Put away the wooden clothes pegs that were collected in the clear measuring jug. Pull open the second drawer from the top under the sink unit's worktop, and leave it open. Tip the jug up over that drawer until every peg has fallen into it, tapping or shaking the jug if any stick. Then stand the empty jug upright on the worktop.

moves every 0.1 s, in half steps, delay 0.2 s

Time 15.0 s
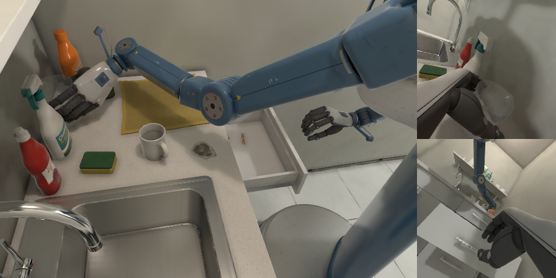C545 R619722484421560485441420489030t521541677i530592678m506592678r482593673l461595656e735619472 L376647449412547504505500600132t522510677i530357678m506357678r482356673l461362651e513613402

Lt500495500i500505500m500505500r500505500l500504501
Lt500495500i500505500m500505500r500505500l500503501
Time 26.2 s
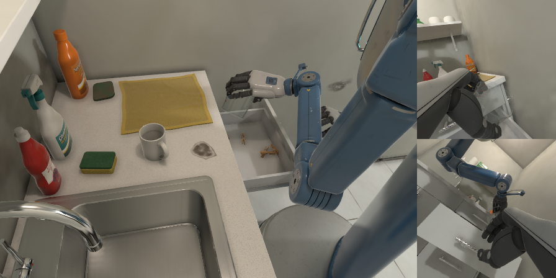C545 R619722484421560485441420489030t521541677i530592678m506592678r482593673l461595656e735619472 L538673499455578542587550500107t521497677i529368678m506369678r483373672l461373655e571651361

L482386489529488487500e509500508
L478388482528486487500t501477500r500503500e510500512
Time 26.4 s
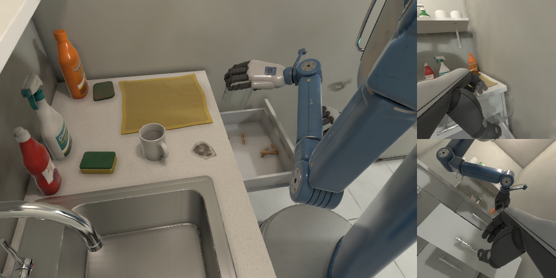C545 R619722484421560485441420489030t521541677i530592678m506592678r482593673l461595656e735619472 L537661501458576550590543509107t521497677i529368678m506369678r483373672l461373655e571651363

L465396475528484489500e508500512
L447406470529480491500e504498513
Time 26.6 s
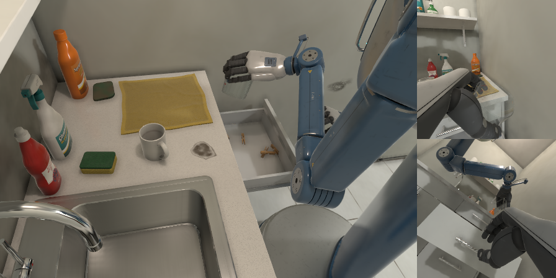C545 R619722484421560485441420489030t521541677i530592678m506592678r482593673l461595656e735619472 L535649500460573556591537517107t521497677i529368678m506369678r483373672l461373655e572651363

L429420465527476492500e499498517
L416436465524472495500e496496520
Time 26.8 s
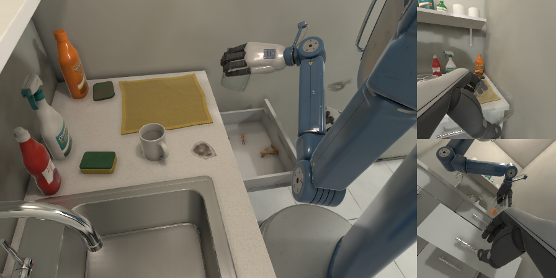C545 R619722484421560485441420489030t521541677i530592678m506592678r482593673l461595656e735619472 L531639498460569560591531526107t521497677i529368678m506369678r482373672l461373655e573651364

L407452463520470496500e489496520
L402464461518470499500e485496519
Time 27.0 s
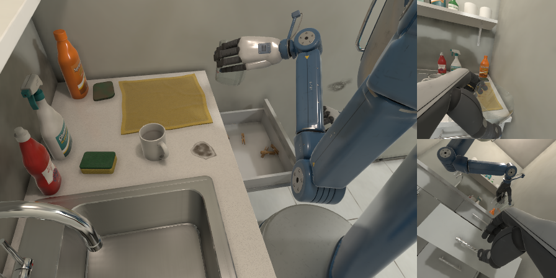C545 R619722484421560485441420489030t521541677i530592678m506592678r482593673l461595656e735619472 L522631494457564563590525537107t521497677i529368678m506369678r482373672l461373655e573650365

L398476460515470500500e483496520
L396484461513468500500e480494523
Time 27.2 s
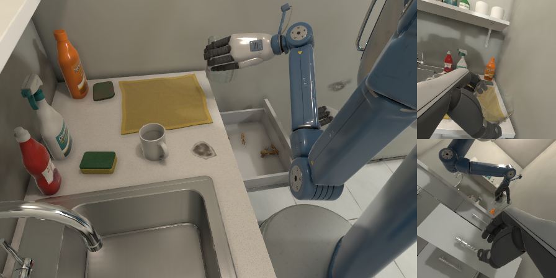C545 R619722484421560485441420489030t521541677i530592678m506592678r482593673l461595656e735619472 L512626491451561563586520547107t521497677i529368678m506369678r482373672l461373655e572650367

L395490463511468501500e476492524
L395498463509470501500e474492525
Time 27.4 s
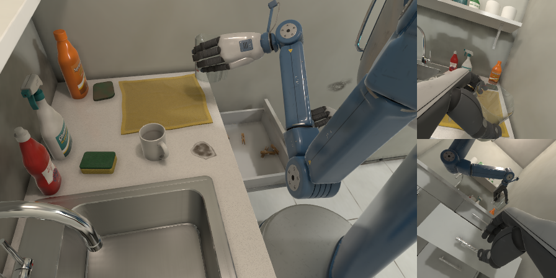C545 R619722484421560485441420489030t521541677i530592678m506592678r482593673l461595656e735619472 L501624487445558560580517557107t521497677i529368678m506369678r482373672l461373655e570650368

L395502465507470502500e473492527
L395506465507470502500e471490528
